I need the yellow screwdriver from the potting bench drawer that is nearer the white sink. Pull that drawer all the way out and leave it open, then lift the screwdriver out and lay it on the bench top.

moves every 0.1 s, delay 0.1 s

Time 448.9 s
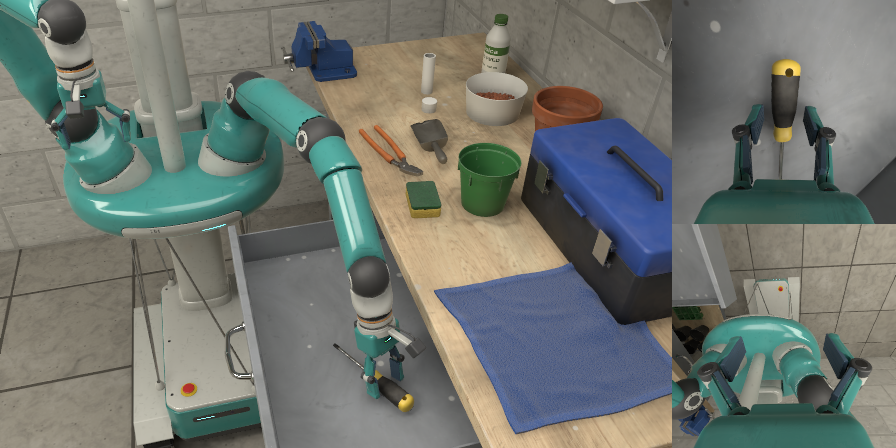C539 R385660506500600500403500477096e329598550 L518753438514597478425495434052e489665513

L500501500
hold
L500498500499500500460
L500499500500500500460
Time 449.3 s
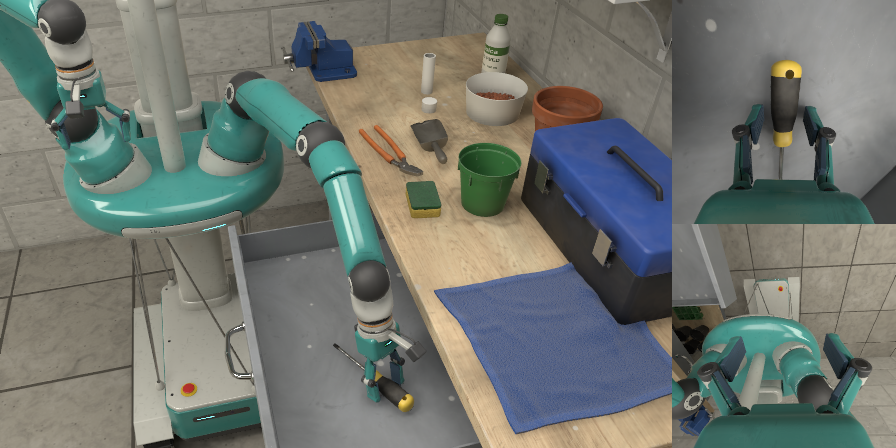C539 R385660506500600500403500477096e329598550 L518754437514596477425495434052e489668513

L500499501500500500460
L499499501500500500460
L500498500500500500460
L500499500500500500490
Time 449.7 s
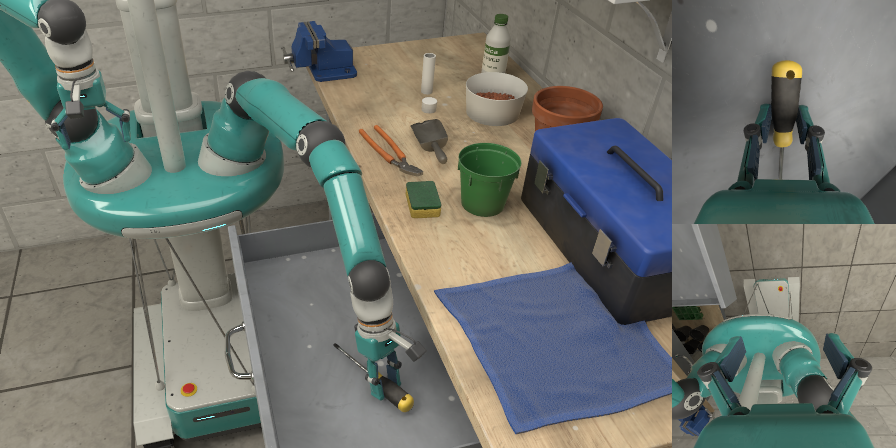C539 R385660506500600500403500477096e329598550 L518754437514596477425495434032e489667513

L500499500500500500490
L500499500500500500490
hold
hold
hold
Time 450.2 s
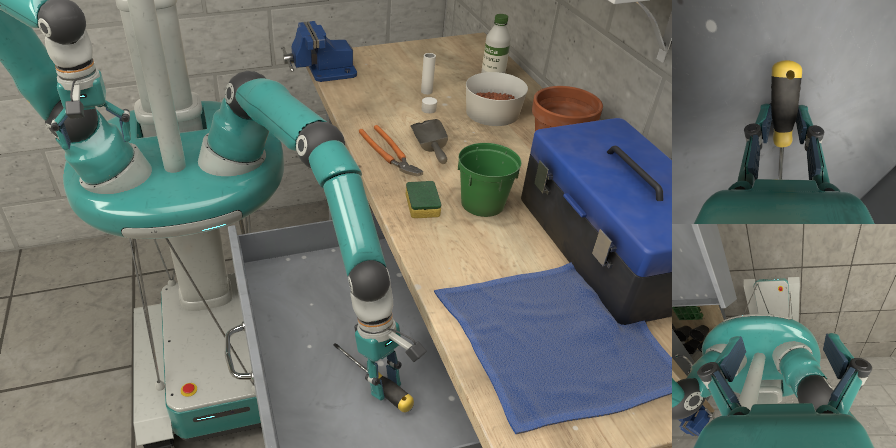C539 R385660506500600500403500477096e329598550 L518754437514596477425495434032e489668513

hold
L500490500
L500479500500500501500
L500468501
L499461501500498500500
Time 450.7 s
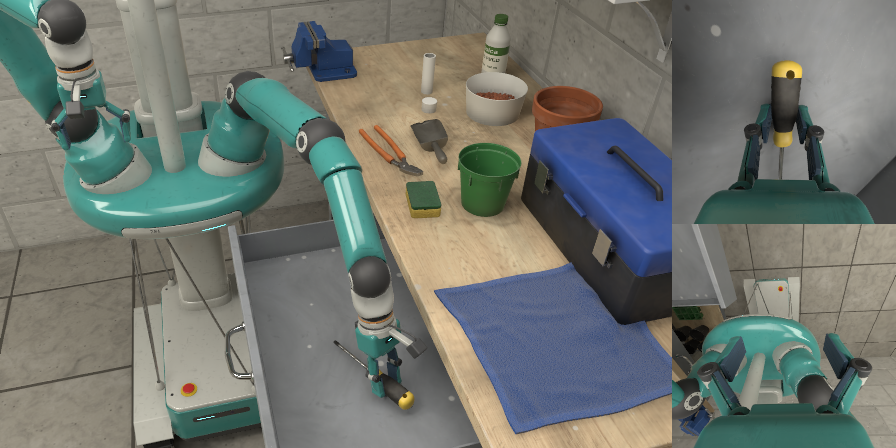C539 R385660506500600500403500477096e329598550 L518750437513596477425495434032e489665513

L499454500500495500500
L500450501500493500500
L501447501500493500500
L501447502500493500500
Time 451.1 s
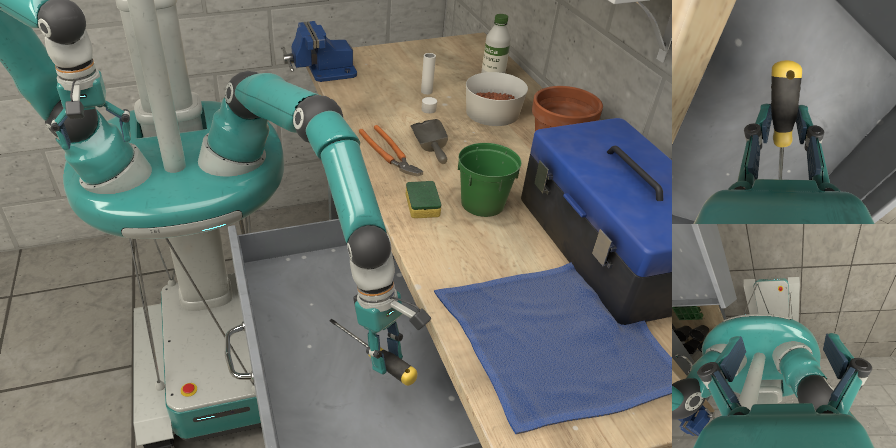C539 R385660506500600500403500477096e329598550 L518732437515596478430494429032e488653516

L503449504500493500500
L508452508500492501500
L518461518500491501500
L527473528501491500500
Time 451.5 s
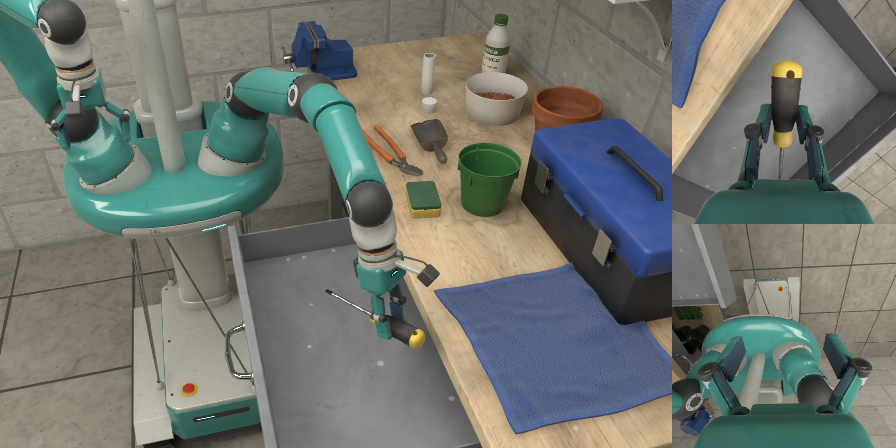C539 R385660506500600500403500477096e329598550 L520710439517596479438494422032e486644519

L533487535501492500500
L535496536500492500500
L536500537500492500500
L536500537500493500500
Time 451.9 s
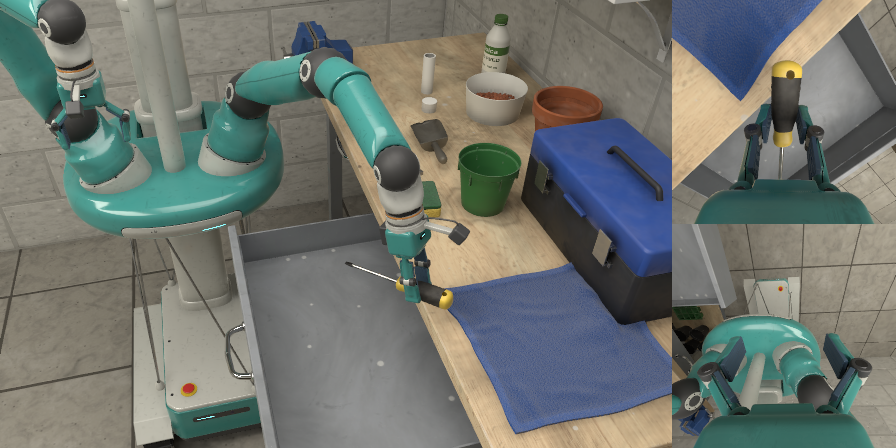C539 R385660506500600500403500477096e329598550 L533703453519596482449494414032e493636528

L535500536500493500500
L535500536501493500500
L536500536501493500500
L535501537500493500500
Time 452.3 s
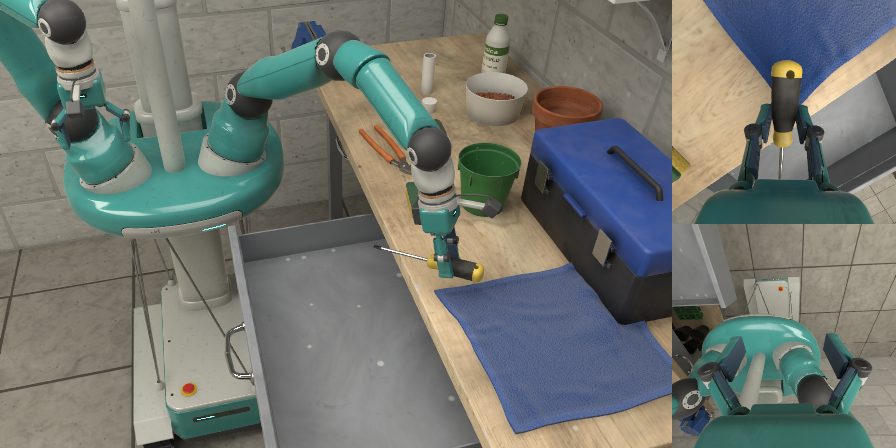C539 R385660506500600500403500477096e329598550 L549704469521597484459494409032e500633538

L535500537500493500500
L535500537500493500500
L535500535500493499500
L533502533501493499500
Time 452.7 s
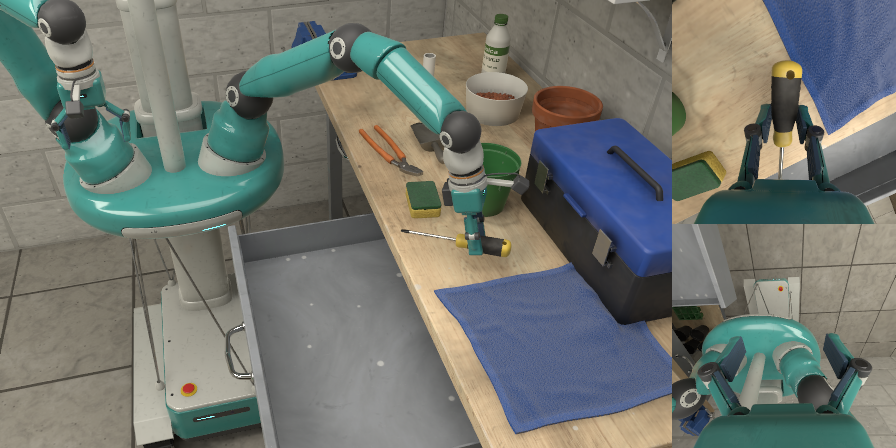C539 R385660506500600500403500477096e329598550 L565705485522597487469494405032e506633545

L524510524501495500500
L513519514500497500500
L505521506
L501518502
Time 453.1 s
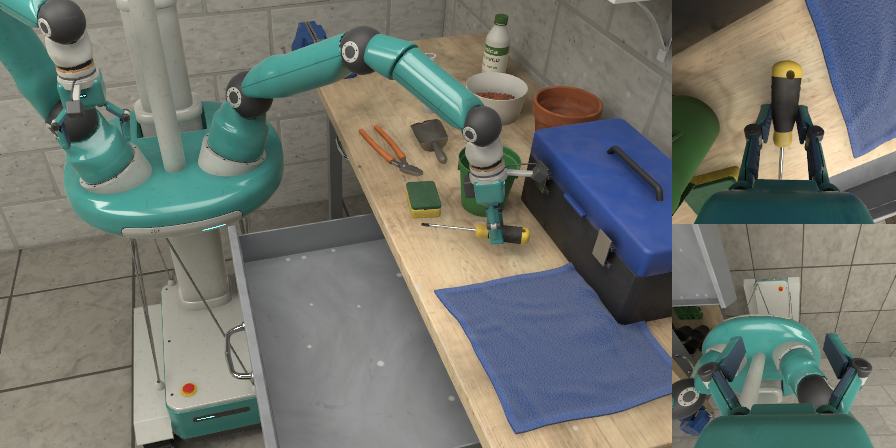C539 R385660506500600500403500477096e329598550 L576710495523597489476495403032e511636549

L500514500
L499509500
L499504501
hold
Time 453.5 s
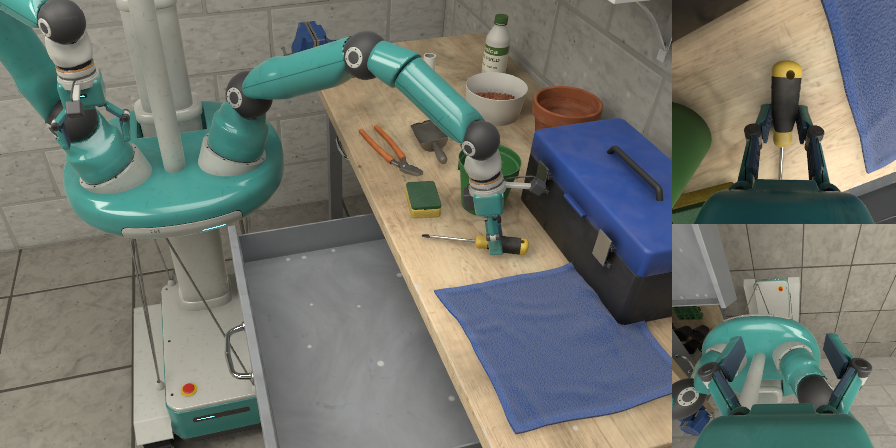C539 R385660506500600500403500477096e329598550 L576716496524596489476495403032e512638549

hold
L499501501500500501520
hold
hold
hold
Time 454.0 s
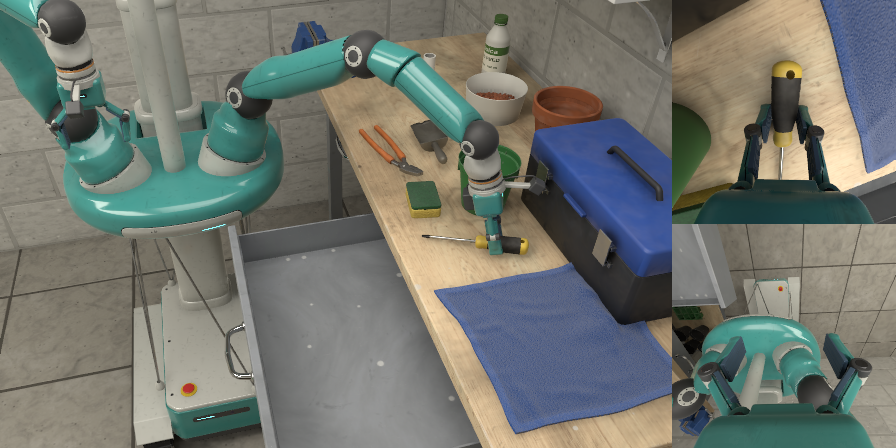C539 R385660506500600500403500477096e329598550 L576716496524596488476494403034e512638549

L500500501
L500497501
L498491501
L496483502
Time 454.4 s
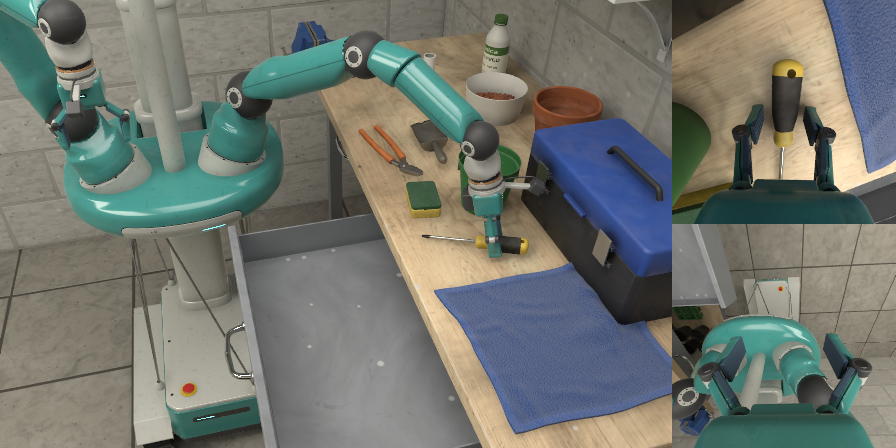C539 R385660506500600500403500477096e329598550 L576716496524596489476494403052e512638549

L493473503
L490467503501500500540
L486464501500500500540
L481465499500500500540
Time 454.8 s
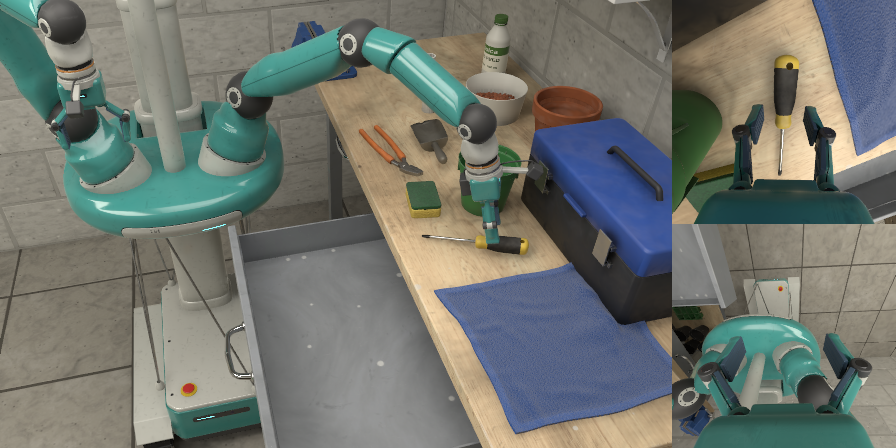C539 R385660506500600500403500477096e329598550 L573706497524596489476495403052e509632551

L479467499500500501540
L480470498500500501538
L485477498
L490485498
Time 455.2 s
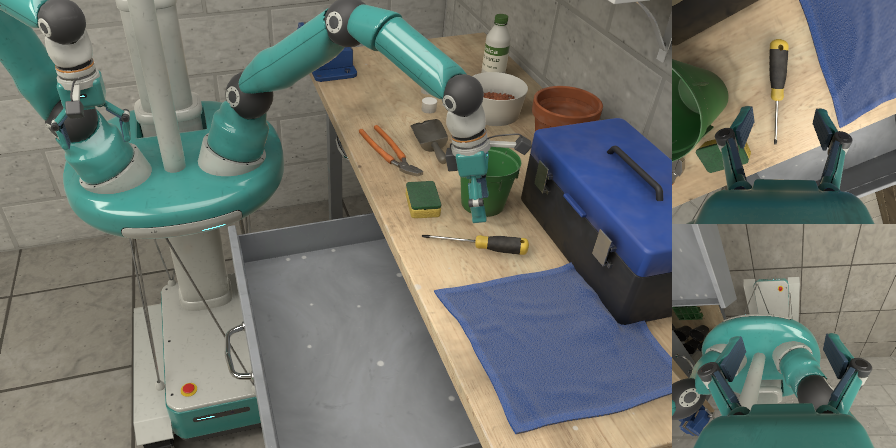C539 R385660506500600500403500477096e329598550 L565692496524597488476494403082e503623555

L495493499
hold
L500499501
hold
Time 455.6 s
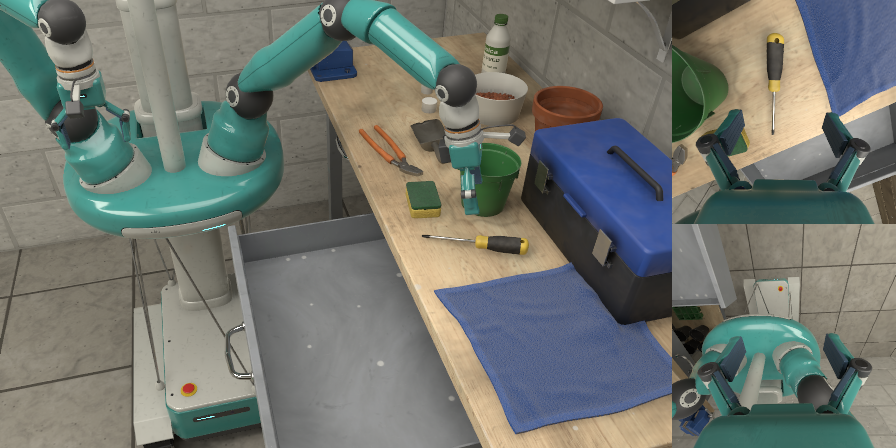C539 R385660506500600500403500477096e329598550 L562688496523597489476494403096e501621555

hold
hold
L500499500
hold
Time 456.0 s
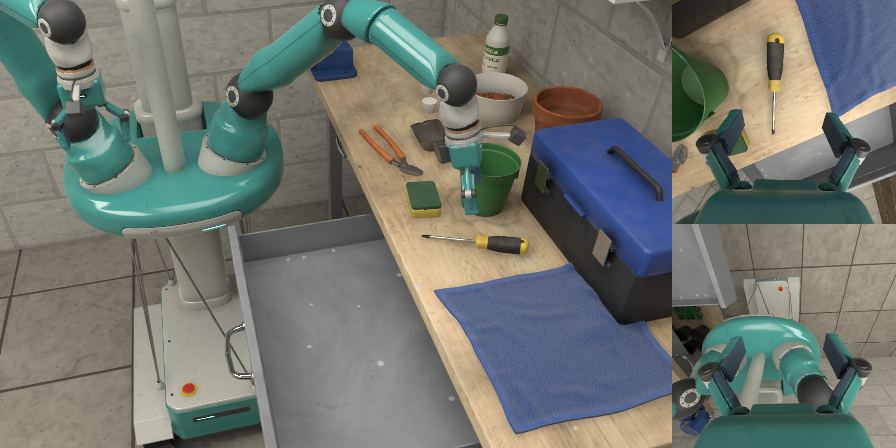C539 R385660506500600500403500477096e329598550 L562688496523597489476494403096e501621555

hold
hold
hold
hold
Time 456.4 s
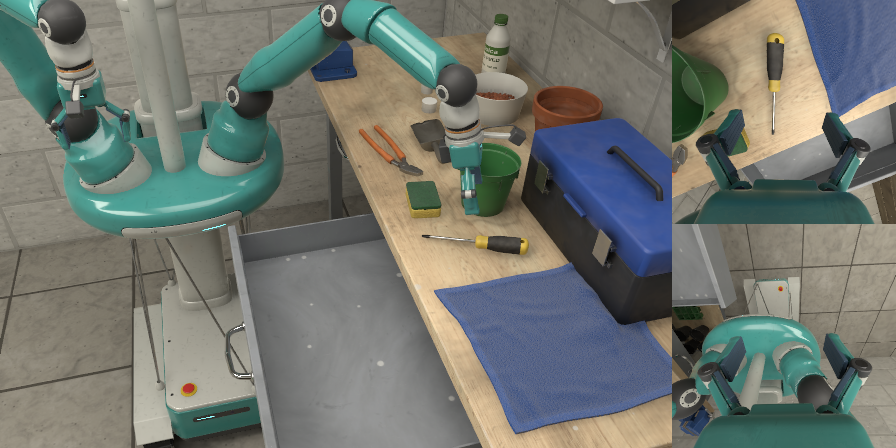C539 R385660506500600500403500477096e329598550 L562688496523597489476494403096e501621555

done
